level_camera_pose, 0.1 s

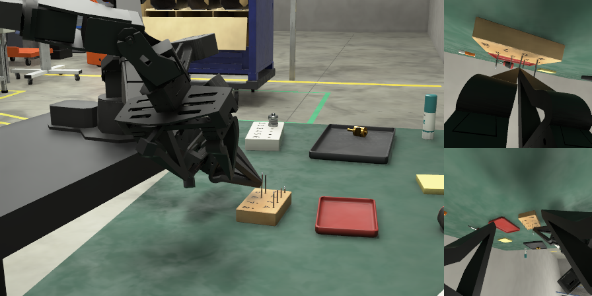R -22 227 745, 39 85 35, -84 17 51, 66. L 47 292 904, 87 45 -22, 26 -3 97, 1. Camera 1162, 0 26 97, 100 1 0
R495557436539585535416517551066 L512573476587545478526497597001

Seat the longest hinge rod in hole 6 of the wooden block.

L512573476587545478526497597000
